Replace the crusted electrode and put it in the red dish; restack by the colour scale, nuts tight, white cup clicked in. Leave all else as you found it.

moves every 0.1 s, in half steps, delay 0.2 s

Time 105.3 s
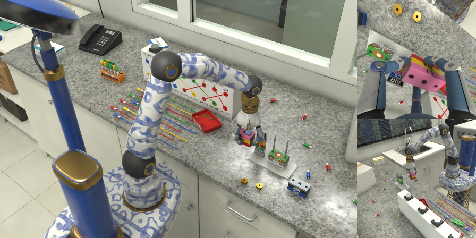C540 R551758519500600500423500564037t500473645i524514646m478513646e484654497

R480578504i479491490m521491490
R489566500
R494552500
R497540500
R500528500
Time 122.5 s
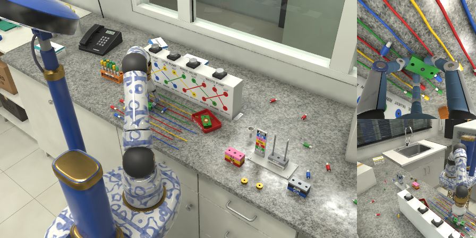C540 R450777613500600500407500538037t500475646i523513646m476513646e453678539

hold
hold
hold
R503490497
R511478491
R532468477500502500500
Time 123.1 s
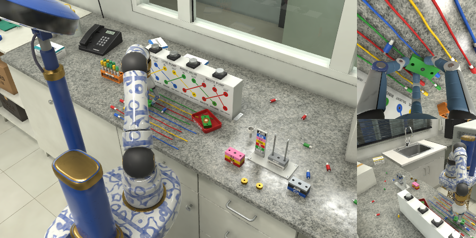C540 R450774613500600500407500538037t500475646i523513646m476513646e454677538

R555462461500504500500
R577460446500506500500
R591460434499506501500
R599462428499506501500
R600466426499506499500
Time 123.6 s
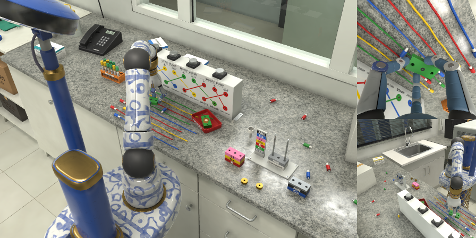C540 R464765603500600501409500541037t500475646i523513646m476513646e461666528

R600468426499506499500
R602470428499506499500e522470450
R603472426499508499500e519474455
R600472426497508500500
R602474425497506500500
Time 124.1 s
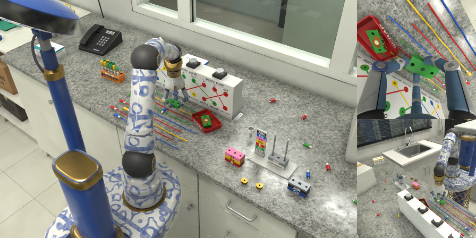C540 R490757584500600501411500546037t500475646i523513646m476513646e468656513

R603476426499506499500
R603476426499506499500
R603476426499506499500
R603476426499506499500
R600478426499506499500i488494495m512495495
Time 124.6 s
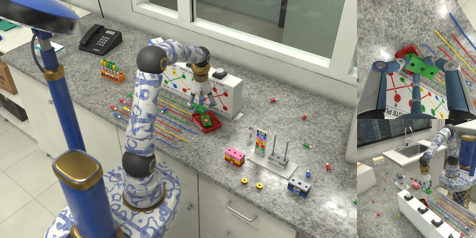C540 R518750564500600500414500551037t500475646i523513646m476513646e475653503

R600480426499508499500
R602480425500508500500
R601480425500506500500
R602480425499506499500
R600484426499506499500e544520502
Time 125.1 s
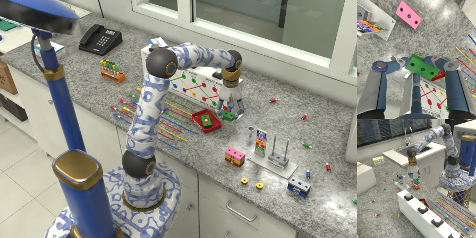C540 R545744544499600500418499557037t500475646i524513646m476514646e484654499

R603484426499506499500
R603486426499508499500
R602488425500508497500
R591492434500506497500
R575498444
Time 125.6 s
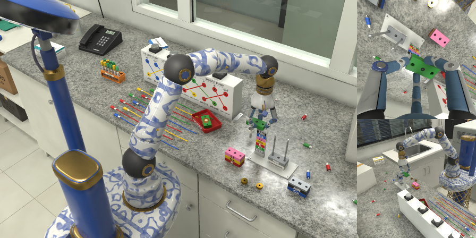C540 R572740524499600500421500562037t500475646i524513646m476514646e499661498

R552504461500504500500
R530508476
hold
R501502499
R500500500
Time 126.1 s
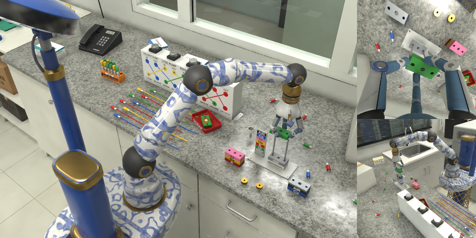C540 R587740513499600500423499564037t500475646i524513646m477514646e509667496

Ri487495495m511495496
hold
hold
R501500499
R506502497500502500500
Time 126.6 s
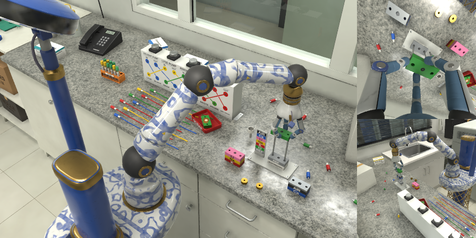C540 R587741513500600500423500564037t500475646i523514646m476514646e509667496

R506506497500504500500
R503506497
R500506500
R500506500
R500506500
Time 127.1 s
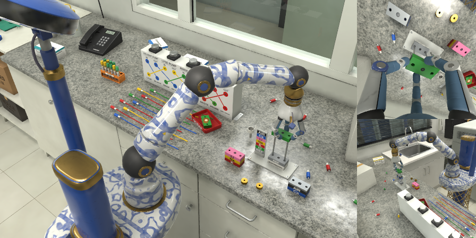C540 R588742513500600500424500565037t500475646i523514646m476514646e509668496

R500504500
R500504500
R500506500
R500508500
R500510500
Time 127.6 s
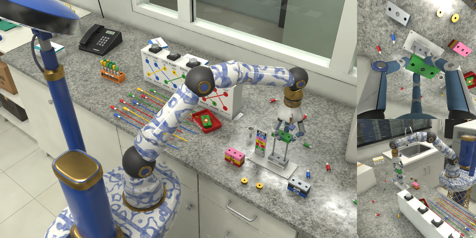C540 R588744513500600500424500565037t500475646i523514646m476514646e510668496

R500510500
hold
hold
hold
R500506500
R500516500
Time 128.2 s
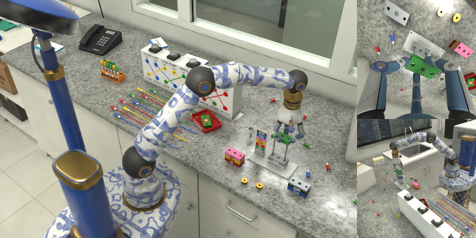C540 R588745513500600500424500565037t500475646i523514646m476514646e510669497

R500532500
R500544500
R500550500m512496496
R500552500
R500554500
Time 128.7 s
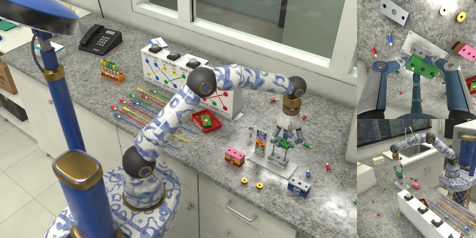C540 R588755513499600500424500565037t500475646i523514646m476514646e512670497

R500552500
R500544500e509512511
R500534500e506510511
R499524501
R500516500
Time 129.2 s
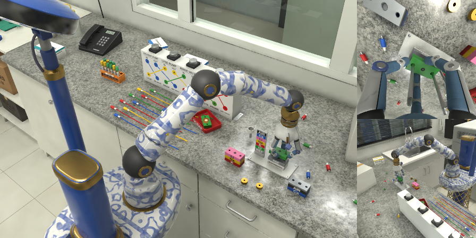C540 R588767513499600500424500565037t500475646i523514646m476514646e514674499

hold
R500502500
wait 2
R500498500t500505498i490496496m509496497
R500496500t500502499i496499499m503499499
R500496500t500499500i501500500m499500500
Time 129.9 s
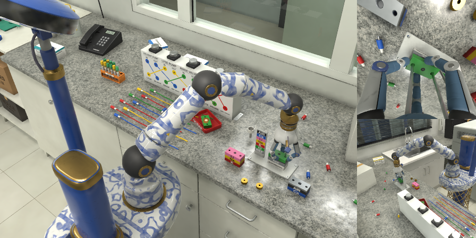C540 R588769513500600500424500565037t500475646i524514646m476514646e515674500

R500494500t500499500i501501500m499501500
R500488500t500498500i501501500m499501500
R500478500t500497500i501501500m498501500
R500458500t500494500i504503500m495503500
R500438500t500490501i508504500m492504500
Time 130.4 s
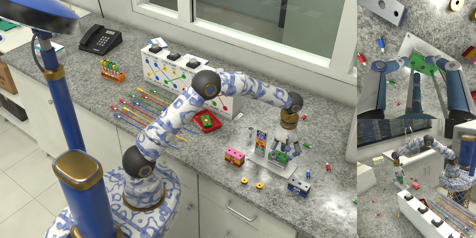C540 R588766513500600500424500565042t500472646i526515646m474516647e514673499

R499416499t500491501
R499404499
R497412500t500497500i502501500
R493432502
R476452505
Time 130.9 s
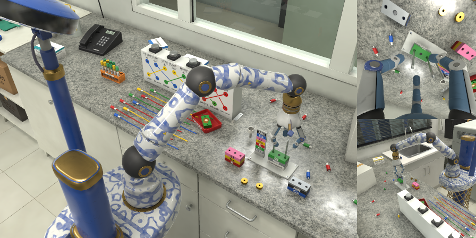C540 R588745512500600500424500565061t500462647i533519647m467519647e510668497

R451472509
R421490515
R399508519500498500500
R392530520
R393548519
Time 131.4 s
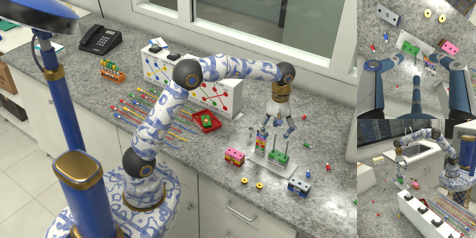C540 R572740515500600500424500565061t500461646i533519647m467520647e496658494

R402566518
R414578516
R438582511
R461578507e504508520
R480560504500498500500
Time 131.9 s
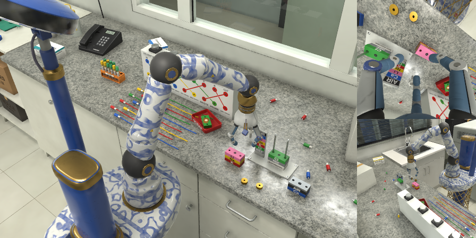C540 R548757520501600500424500565061t500461646i533519647m466520647e484652492

R493538502500498500500
R499518499
hold
hold
R500498500
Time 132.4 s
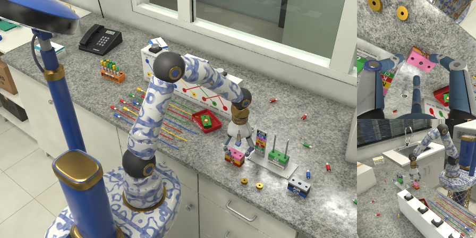C540 R545767520500600500423500564061t500461646i533519647m466520647e486654496

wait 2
R500508500
R500518500
R499536501
R497548500
R500552500
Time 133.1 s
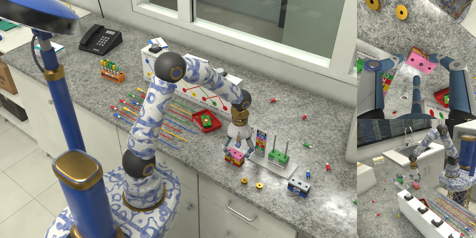C540 R545771520500600500423500564061t500461646i533519647m466520647e488655497

R500546500
R500534500
R500522500
R500510500
hold
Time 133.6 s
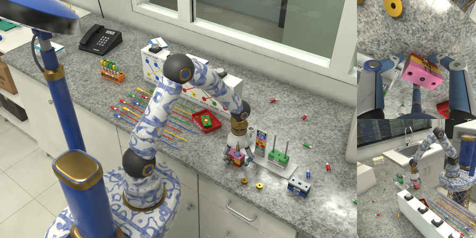C540 R545782520500600500423500564061t500461646i533519647m466520647e494659501

hold
Rt500503500i498499500m502499500
Rt500505500i496498500m504497500
hold
Rt500505500i496498500m504497500
Rt500505500i496498500m504498500
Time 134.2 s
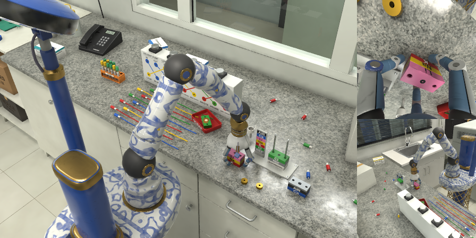C540 R545782520500600500423500564054t500465646i531518646m469517647e494659501

Rt500505500i496498500m504498500
Rt500505500i496498500m504498500
Rt500502500i496498500m504498500
Rt500499500i496497500m504498500
Ri496497500m501500500
